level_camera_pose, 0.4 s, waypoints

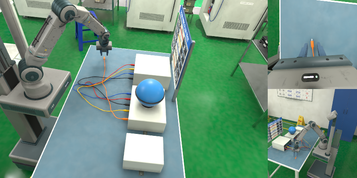R -163 854 1221, -5 95 31, 99 1 13, 32. Base. Camera 904, 5 71 71, 100 -7 0
R459714555495595531599501513032 B500500500

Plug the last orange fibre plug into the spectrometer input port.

R459722555496595531599500513032
